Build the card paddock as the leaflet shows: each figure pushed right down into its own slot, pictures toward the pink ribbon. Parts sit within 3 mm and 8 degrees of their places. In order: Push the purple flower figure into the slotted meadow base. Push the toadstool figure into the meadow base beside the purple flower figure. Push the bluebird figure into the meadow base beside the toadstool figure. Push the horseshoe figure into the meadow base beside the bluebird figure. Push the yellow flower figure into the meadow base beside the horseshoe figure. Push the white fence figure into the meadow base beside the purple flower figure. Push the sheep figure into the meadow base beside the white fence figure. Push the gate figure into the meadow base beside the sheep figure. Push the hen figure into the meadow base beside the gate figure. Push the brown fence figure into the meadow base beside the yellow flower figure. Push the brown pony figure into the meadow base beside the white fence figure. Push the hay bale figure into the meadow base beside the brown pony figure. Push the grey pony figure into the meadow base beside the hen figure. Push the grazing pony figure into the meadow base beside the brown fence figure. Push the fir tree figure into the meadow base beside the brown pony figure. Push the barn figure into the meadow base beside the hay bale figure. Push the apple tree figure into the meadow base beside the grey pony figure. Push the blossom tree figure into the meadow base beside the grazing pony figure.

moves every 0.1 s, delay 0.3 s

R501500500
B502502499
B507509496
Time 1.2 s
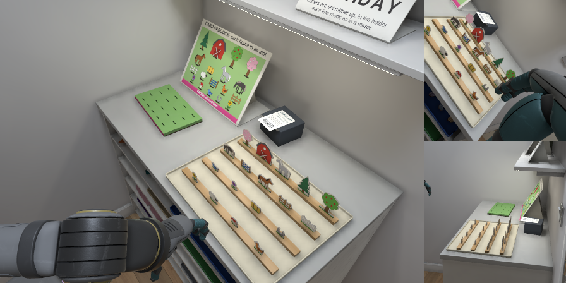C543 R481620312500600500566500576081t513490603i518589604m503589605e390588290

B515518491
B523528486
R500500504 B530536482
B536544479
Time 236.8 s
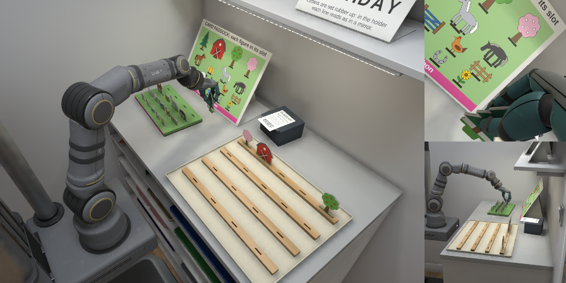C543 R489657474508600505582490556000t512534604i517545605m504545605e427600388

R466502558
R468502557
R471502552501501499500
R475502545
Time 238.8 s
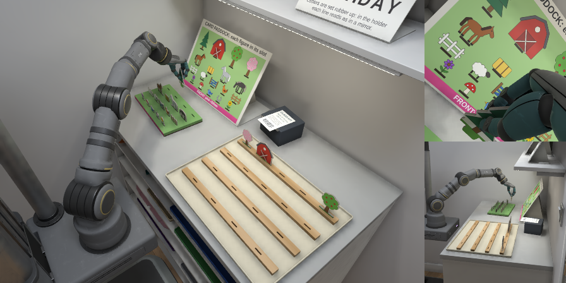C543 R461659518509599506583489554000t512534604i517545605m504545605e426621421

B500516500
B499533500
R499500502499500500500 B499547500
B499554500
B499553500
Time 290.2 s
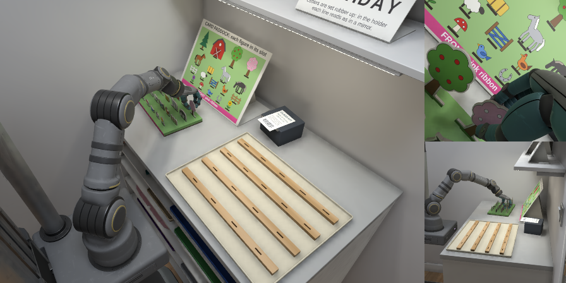C543 R473678493510599506580488558014t513526605i518553606m504553606e435611399

R500491499
R500483500
R500473500
R501466500500499500500
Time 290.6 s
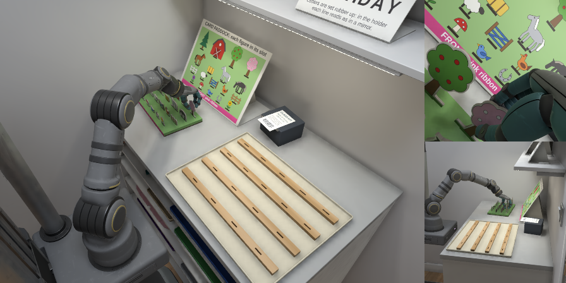C543 R473677493510599506580488558015t513526605i518553606m504554606e435611399

R501463499500495500500
R496463501500491501500
R485465504499487501500
R473468509499485502500
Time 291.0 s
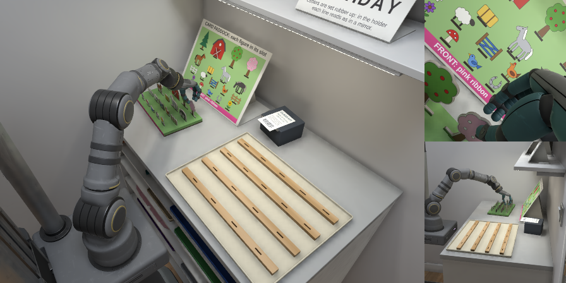C543 R473668494510599506580488559015t512526605i518553606m504554606e435610397

R466476512499485502500
R466484512499487502500
R472491509499490501500
R481495506499493501500
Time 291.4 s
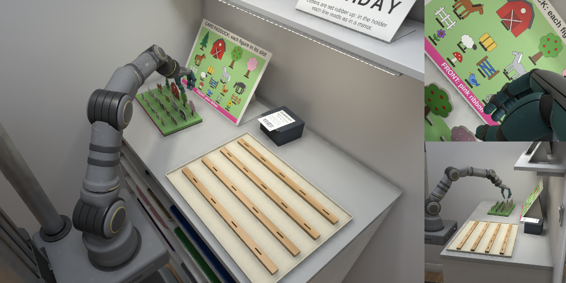C543 R467657495508599507571489570015t512526605i518553606m504554606e435608394

R490497503
hold
hold
hold
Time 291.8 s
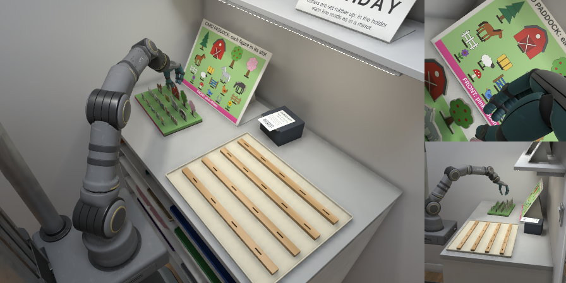C543 R457654498506600506562491578015t512526605i518553606m504554606e434608395

R498494491t500499500i500501500
R495488482t500493500i500507500m499506500
R491479470t500488500i500512500m499511500
R489474462t500484500i500516500m500516500
R487470456t500482500i500517500m500517500
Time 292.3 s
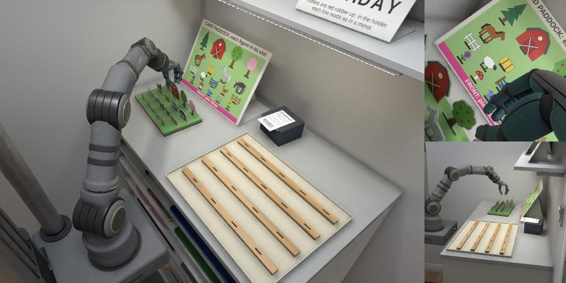C543 R457654498506600506562492578015t512526605i518553606m504554606e434608395

R486469453500500500500t500483500i500517500m500517500
R486469455m500511499
R487472459
R490477466
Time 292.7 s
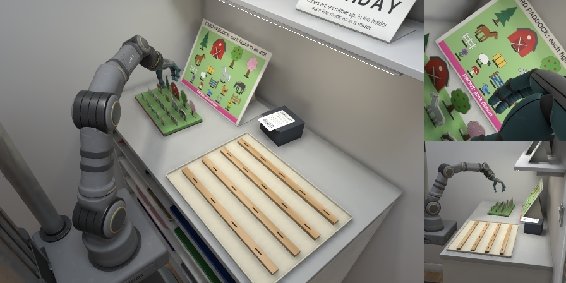C543 R453646487506600507562491578048t512510605i518570606m503570606e431601383

R493482474
R496489484
hold
hold
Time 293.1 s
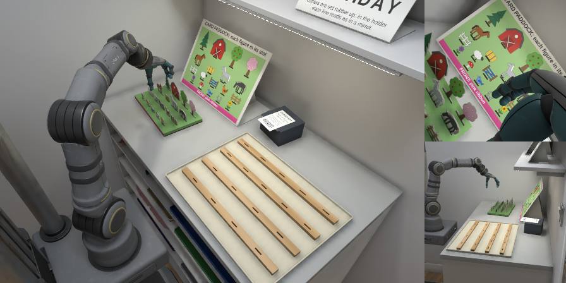C543 R448636471506600507562491578070t512498605i518581606m503581605e425597367

hold
hold
hold
hold
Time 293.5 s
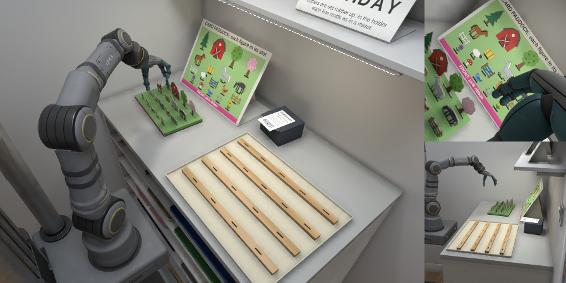C543 R448634469506600507562491578071t512498605i518581606m503581605e425596365

hold
hold
hold
hold
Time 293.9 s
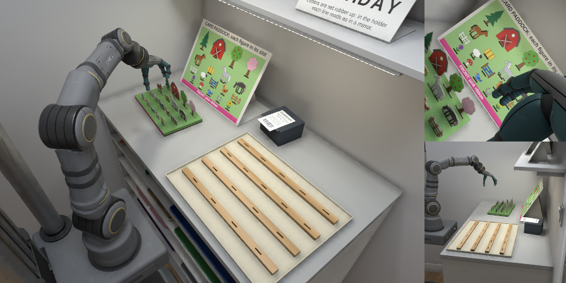C543 R448634469506600507562491578071t512498605i518581606m503581605e425596365

hold
hold
hold
hold
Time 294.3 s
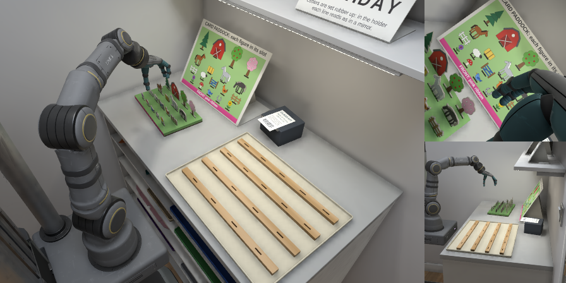C543 R448634469506600507562491578071t512498605i518581606m503581605e425596365

done
